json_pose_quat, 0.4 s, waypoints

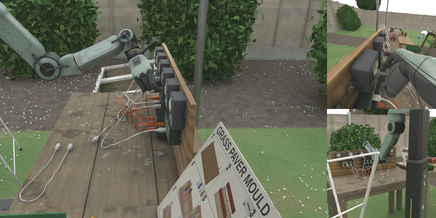R 607 -476 217, 36 -38 -85, -63 -77 8, 2, tips 21 41 128, 25 69 132, 8 54 76, -14 52 67. Base. Camera -85 -1376 613, 58 72 -38, 79 -62 3
{"arm": {"position": [0.607, -0.476, 0.217], "rotation": [0.125, 0.910, -0.314, 0.239], "gripper": 0.002, "thumb": [0.021, 0.041, 0.128], "index": [0.025, 0.069, 0.132], "middle": [0.008, 0.054, 0.076], "ring": [-0.014, 0.052, 0.067]}, "base": [0.000, 0.000, 0.000]}

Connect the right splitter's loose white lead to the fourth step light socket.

{"arm": {"position": [0.606, -0.475, 0.216], "rotation": [0.125, 0.911, -0.313, 0.238], "gripper": 0.001, "thumb": [0.028, 0.066, 0.114], "index": [0.029, 0.045, 0.114], "middle": [0.008, 0.054, 0.075], "ring": [-0.014, 0.051, 0.068]}}
